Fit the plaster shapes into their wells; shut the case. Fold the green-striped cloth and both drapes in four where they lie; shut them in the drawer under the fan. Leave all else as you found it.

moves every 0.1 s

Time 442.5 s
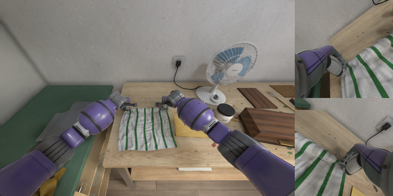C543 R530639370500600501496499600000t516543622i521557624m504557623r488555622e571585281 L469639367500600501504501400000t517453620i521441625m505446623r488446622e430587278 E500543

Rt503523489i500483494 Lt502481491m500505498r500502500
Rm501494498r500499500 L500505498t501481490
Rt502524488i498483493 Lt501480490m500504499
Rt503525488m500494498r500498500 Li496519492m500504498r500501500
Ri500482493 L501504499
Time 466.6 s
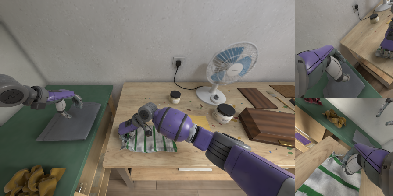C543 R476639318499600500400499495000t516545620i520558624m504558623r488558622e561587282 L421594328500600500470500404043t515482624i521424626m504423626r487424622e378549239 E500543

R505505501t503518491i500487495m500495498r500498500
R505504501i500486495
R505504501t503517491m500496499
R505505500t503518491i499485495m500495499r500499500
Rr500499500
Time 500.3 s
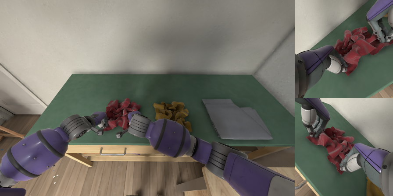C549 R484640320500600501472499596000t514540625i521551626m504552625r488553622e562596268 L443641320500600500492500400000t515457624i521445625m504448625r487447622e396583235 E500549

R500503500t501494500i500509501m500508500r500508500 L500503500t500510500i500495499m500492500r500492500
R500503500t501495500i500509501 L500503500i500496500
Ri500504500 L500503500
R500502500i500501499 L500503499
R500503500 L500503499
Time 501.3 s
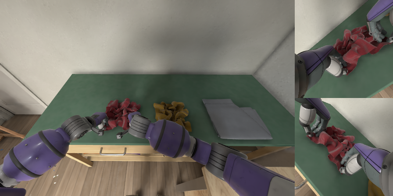C549 R484642320500600501472499596010t515534624i521559625m504559625r488560622e561597267 L443642320500600500492500400003t515460622i521442625m504442624r487444621e396583235 E500549

Lt501493498
Rm501500500 L500502498t499508503i500498501m500498501r500495500
R500502500 L500502498r500495500
Li500496502
Lt500506501m500498501
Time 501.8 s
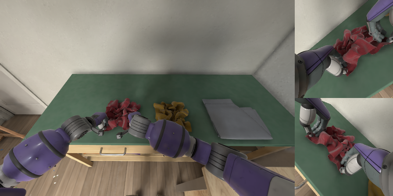C549 R484641320500600501472499596010t515534624i521559625m505559625r488560622e561597267 L443642320500600501492501400004t515461623i521443625m504441625r487440621e396583235 E500549

hold
Lt500506501i501496501m500498501
Rm499501500
Lt500505501i501495501
hold
Li500495502m500498502
R501502499i499500500 L499502499t500505502
R503502498 L497502498
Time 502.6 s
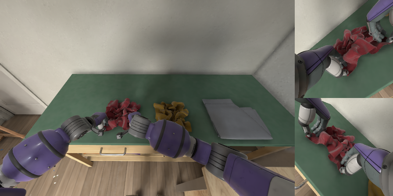C549 R484641319500600501472499596010t515535624i521560625m504560625r488560622e561597267 L443642320500600501492501400012t515468625i521441626m504441626r487440621e396583235 E500549

R504502497 L494503497t500502501m500498501
R505502496i500499500m500499500 L492503497
R506503495 L490503496t499500500
R507503495t499498500 L489503496i500499500
R508503495t499498500 L489503496
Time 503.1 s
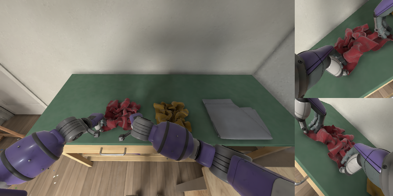C549 R486641318499600501472498596011t515535624i521561626m504559625r488560622e564597266 L440641318501600501491501400014t515467625i522437627m504439626r487440621e394581234 E500549

R508503494t499498500i500497499 L489503495t500499499i500501499
R508504494t500499500i500496499 L488503495i499502499m500500499
R508504494t500501500 L488503495i499503498m500501499
R508503494 L489502495t500499500i499503499
R509503493i500495498 L490502495
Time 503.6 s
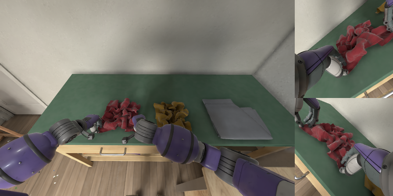C549 R490641315499600501472498596010t515535624i521561626m504559625r488560622e568597264 L435642316500600500491500400010t515465624i521440625m504440625r487440621e391577231 E500549

R508504493i500495498 L491502496i500502500m499501500
R507503494t500499500 L491502496
R506503495i500500501 L491502496t499501500
R505503496t499497501i500502501 L493503497t499502500
R504503497t499497501 L495503498
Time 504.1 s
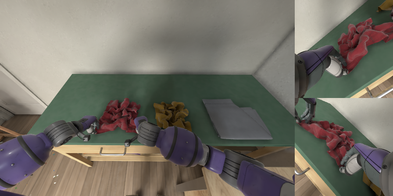C549 R492642313499600501472498596008t516536624i521558625m504560625r488560622e570598262 L431642315501600501491501400009t516465624i521441625m503441625r487440621e388574230 E500549

Rt499497501i500502500 Li500501500
Lt498502501m501500500
Rt498496501m501499500
Rt498495501i500501500
R501502499502500500500t498494501 L498501498502500500500t498503500
R501500499505500501500 L498499498506500500500i500500501
R499498500508499502500 L500498497509500500500i500499500
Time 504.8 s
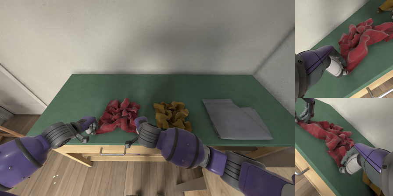C549 R492641313499600505472495596010t515534624i521560625m505559625r488560622e571598260 L431641314501600504491504400010t515466624i521441626m504441625r487440621e388573227 E500549

R498497501510499502500t498495501m499501500r500501500 L503497497510501500500t499503501m500499500r500499500
R497498502510500503500 L505498498510501500500t501500500
R497501502509501503500t500501500 L505500499510501499500t501499500
R498504501507500502500t501503499 L503503499507501499500
R499506500505500501500i500501500m500501500 L501505499505501500500i500499500m500499500
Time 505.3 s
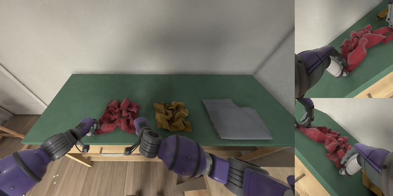C549 R491640314494598520472479594016t513529625i521560625m504560625r488561622e573599257 L433641314502598521490521403012t515467625i521440625m504440625r487439621e391577220 E500549

R500507502501500500500t503502499i500503500m500503500r500502500 L500504501501500500500t500502500i500497500m500497500r500498500
R499507504497500499500t503503499i500502500m500501500r500501500 L500504503497500500500t501500500i500499500m500499500r500499500
R498506506496500499500t504499500i500505500m500504500r500505500 L499504505496500500500t501506500i500495500m500496500r500495500
R498506506496500499500t504501500i500502500m500502500r500502500 L499504505496500500500t501503500i500499500m500499500r500499500
R499506506497500499500t505498500i500505500m500506500r500506500 L499504505496500501500t502508500i500494500m500494500r500494500
